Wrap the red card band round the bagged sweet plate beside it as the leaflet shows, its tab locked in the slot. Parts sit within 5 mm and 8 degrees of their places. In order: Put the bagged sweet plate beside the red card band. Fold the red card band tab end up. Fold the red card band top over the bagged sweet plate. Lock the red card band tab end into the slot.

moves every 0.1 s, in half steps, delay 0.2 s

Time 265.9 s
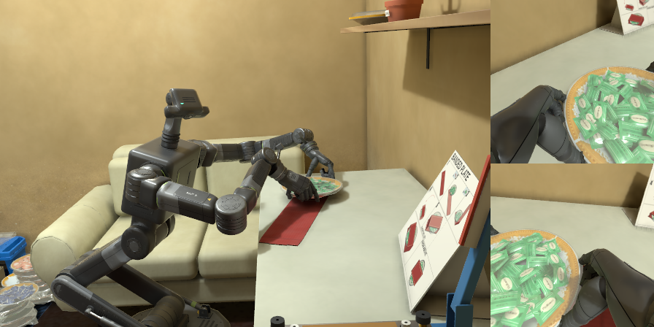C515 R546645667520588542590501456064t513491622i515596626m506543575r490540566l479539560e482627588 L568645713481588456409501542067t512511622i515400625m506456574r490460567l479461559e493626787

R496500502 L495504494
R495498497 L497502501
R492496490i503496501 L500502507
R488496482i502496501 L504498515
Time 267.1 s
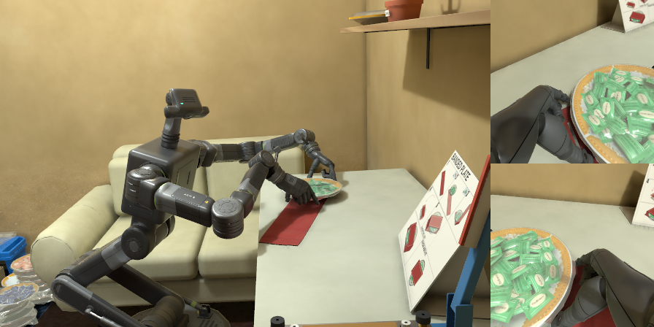C515 R544646663520588542590500456071t515488623i515605624m506543575r490540566l479539560e480628584 L569646716480588457410501543072t515512623i515395624m506456574r490460567l479461559e493626788

R496498495 L498496496
hold
R498496496
hold
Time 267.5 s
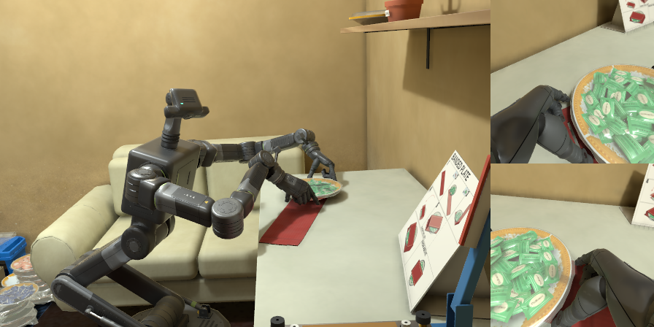C515 R543646663520588542590500456072t515487623i515605624m506543575r490540566l479539560e480628584 L569646716480588457410501543072t515513623i515395624m506456574r490460567l479461559e493626787

hold
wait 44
R474498492495510504500t500502501i500499501 L491492513505496496500
R449498482487520508500t500507502i500493502 L486488527510492492500
R437498472483524510500t500511501i500489501e507468500 L485484536513490487500
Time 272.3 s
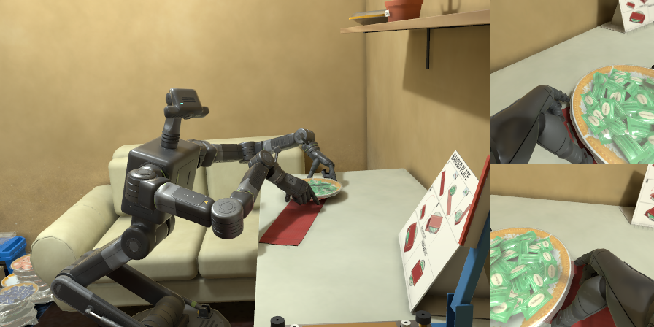C515 R543646662520588542590500456072t515488623i515605624m506543575r490540566l479539560e480627584 L569646716480588457410501543072t515513623i515395624m506456574r490460567l479461559e493626788

R443498459483524510500t500512501i500486499e505448486 L489484534513488485500
R450498442483524510500t500511498i500488495e496434471 L496488527511488483500
R451496430485522512500t500509494i500489488e485426461 L502492518511490483500
R453496420487520513500t500511487i501488484e474420453 L505494513510490482500
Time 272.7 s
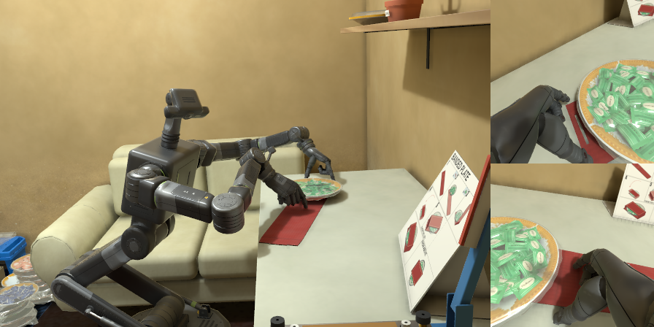C515 R532646656520593529582500442052t516500625i515591625m506543575r490540566l479539560e480619581 L567644723491593464407505537072t515513623i515395624m506456574r490460567l479461559e487623793

R450496413487520513500t500511484i501490487e464416449 L505498511508490481500
R452496407488520511500t500510487i500497493e455412445 L504500508507490483500
R450494403489518512500t500505493i500497498e447418447 L504500505507494486500
R452496400489518512500t500503498e442446443 L502498501504496491500
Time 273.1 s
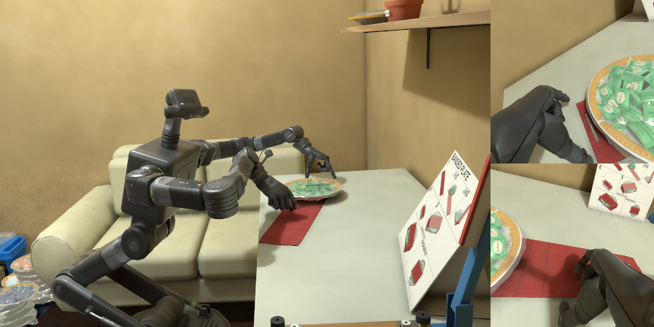C515 R523646639517597518573500431031t516514611i516576608m506543575r490540566l479539560e474602571 L569644726504595469406514531072t515513623i515395624m506456574r490460567l479461559e484621796

R453494398489518512500i500497500e438460446
R455496402490516510500t501505499i501494499m500500498r500501498l500500498e436464452
R458496406492514512500t500501500i500499500m500500499r500501500l501500500
R460496413492514512500i500501501m501500500
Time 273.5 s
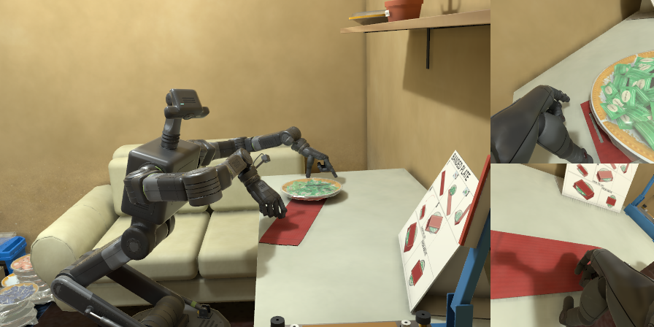C515 R514645620511599509563500423026t516518607i516574607m506543575r490540566l478539560e461593560 L570644727510595472406519529072t515513623i515395624m506456574r490460567l479461559e483621796

R463496419493512510500m500500501r500500501l500500501
R468498430494510508500
R472498438496510507500i500501500
R477504448496508507500
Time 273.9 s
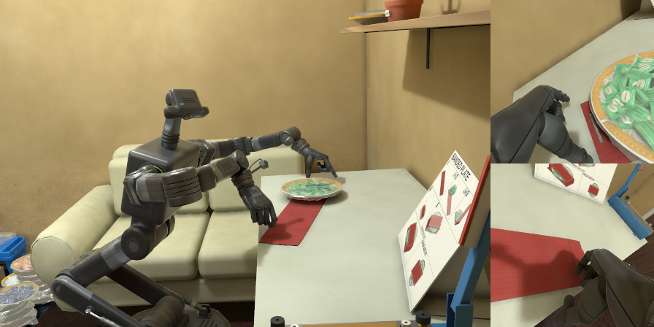C515 R507645603505600504556501417024t516519607i517574608m506543574r490541566l479539560e450593552 L570644727510595471406519529072t515513623i515395624m506456574r490460567l479461559e483621796

R480510455496508507500
R485516465497506505500
R486516474498504503500
R491510484
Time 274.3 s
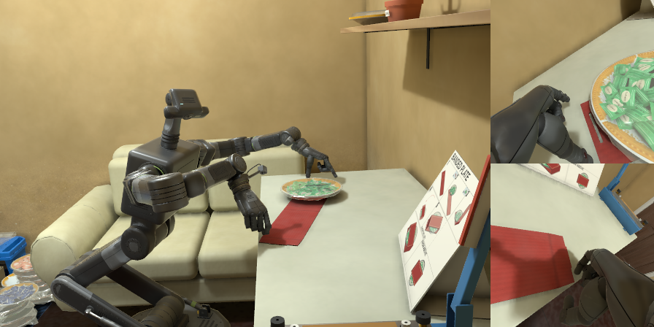C515 R502646593501600501552501414025t516519607i517574608m506543574r490540566l478539560e443594548 L570644727510595471406519529072t515513623i515395624m506456574r490460567l479461559e483621796

hold
hold
hold
hold
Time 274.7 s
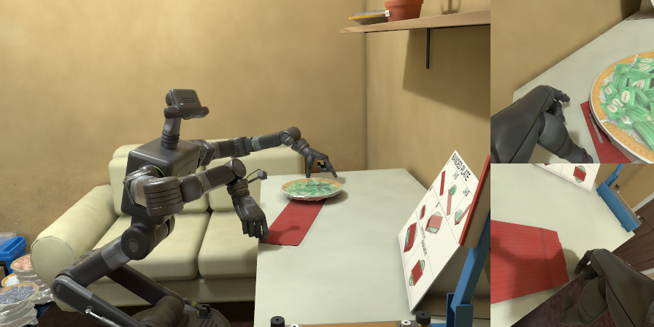C515 R501648590500600501551501414025t516519607i517574608m506543574r490540566l478539560e442595547 L570644727510595471406519529072t515513623i515395624m506456574r490460567l479461559e483621796

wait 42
R501510503498500499500 L497502493
R501522506 L496508488
R502524508 L495510487
R500514507 L495508489
R500504507500502500500 L495504494
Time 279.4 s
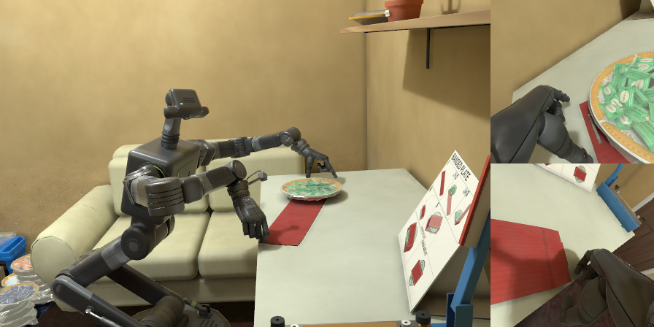C515 R502651591500600500551500414025t516519607i517574608m506543574r490540566l478539560e444597548 L570645725510595471406519529072t515513623i515395624m506456574r490460567l479461559e484622796

R500502507 L496506495
R502502508
R503500509
R502494508 Lt502500500
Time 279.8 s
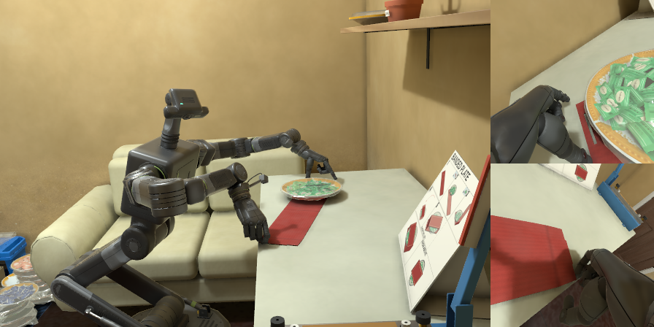C515 R502652592500600500550500413025t516519607i516575607m506543574r490540566l478539560e446597549 L569646724510595472406519529072t514513623i515395624m506456574r490460567l479461559e484622796

R500488507 Lt503499500
R501482506500498500500i500497500
R501472506e499476504 Lt504499501
R501460506i501495499e499464509 Lt504498501
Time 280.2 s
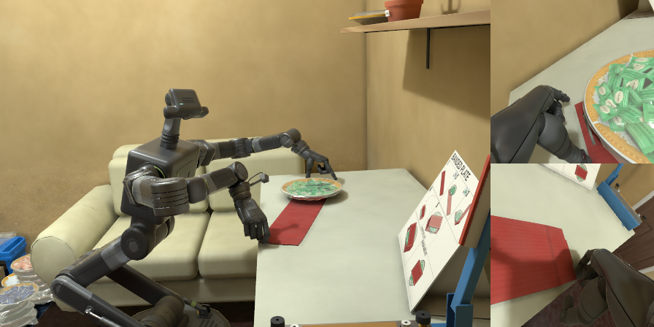C515 R502651593500600500549500413026t516519607i516577608m506543574r490540566l478539560e446596549 L570646724509596472406518529073t513513622i515395624m506456574r490460567l479461559e484622795

R502450508e496452509 Lt505498501
R502438511i501494498e494440515 Le500504500
R504428515i501493498e494432520
R507414522e495424528 Lt505498500
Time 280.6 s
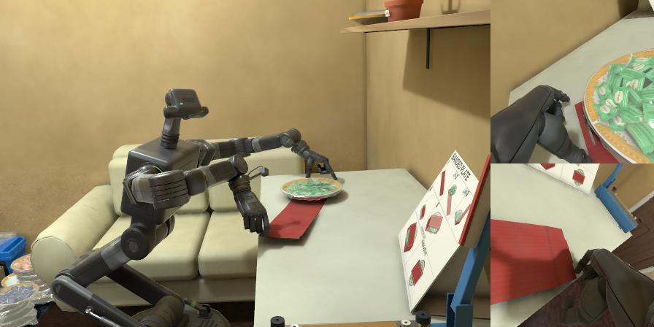C515 R502644593500600499549500413027t516519607i516578609m506543574r490540566l478539560e445588551 L569646724510596472406518529072t513513623i515395624m506456574r490460567l479461559e484622796

R510404531i501492498e499424533 Lt506498500
R513398541i501492497e500416543 Lt507497500
R515396549506496499500i502491497e505428547 Lt507496501
R518398558509494497500e505440542 Lt508496501
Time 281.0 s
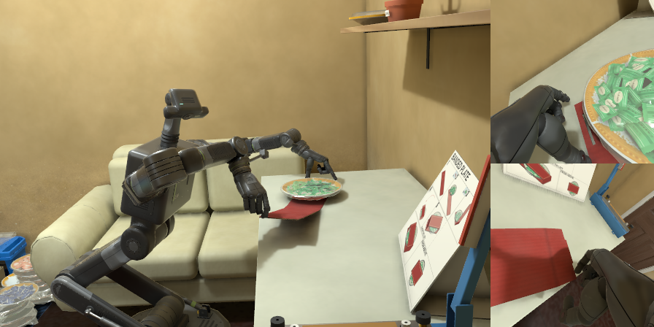C515 R504627596500600499549499413027t516519607i516577609m506543574r490540566l478539560e444573557 L569646724510596472406518529072t513513622i515395624m506456574r490460567l479461559e484622796

R520406562515494496500i502491497e508458534
R521414565523492491500
R520424562530490489500i501493499 Lt509497501
R517434560535490488500i501495500 Lt510497501
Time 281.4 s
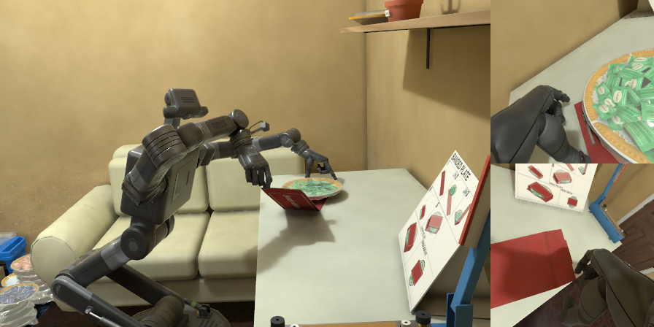C515 R508608607503600506551504414024t516519607i517573606m506543574r490540566l478539560e445563564 L569646725509596472406518530071t513511622i515395624m506456574r490460567l479461559e484622796

R515444556536490486500 Lt509497501
R514454551537490484500i500498501
R511462544537490484500i500500502 Lt508497501
R507466532535492485500i499502502
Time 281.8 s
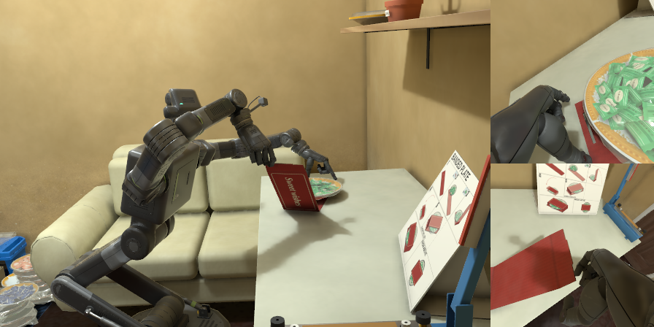C515 R512595619511595528557518420022t516519607i518569605m506543574r490540566l478539560e445563564 L570646725509596472406518530071t515512622i515395624m506456574r490460567l479461559e484622796

R504474522532492485500i499503502
R502484511520496489500i499503501 Lt506497501
R499494504509498494500i500503500
hold
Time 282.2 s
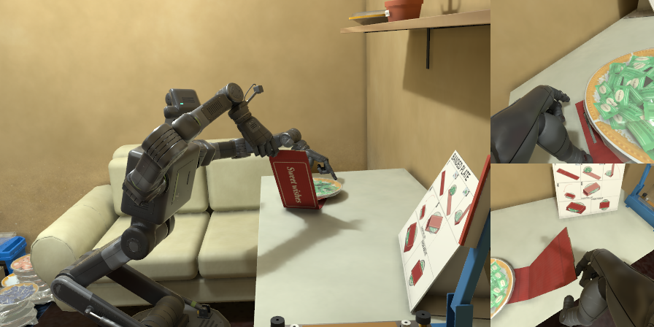C515 R514589626517585549563529428023t516519607i517571608m506543574r490540566l478539560e443567560 L570646725509596472406518530071t515512622i515395624m506456574r490460567l479461559e484622796

Ri500502500 Lt505497500
hold
hold
Lt506498501
R499502497 Lt504498501
